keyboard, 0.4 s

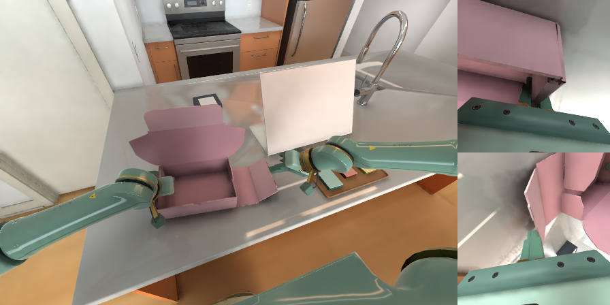R 149 472 362, -57 75 34, -81 -57 -11, 0. L -215 490 305, -10 83 54, -98 -1 -18, 9. Base. Camera 521, 0 73 68, 100 0 0

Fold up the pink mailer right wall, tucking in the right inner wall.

R> a34 r2 s6 k2 q1 j15 z11 L> x3
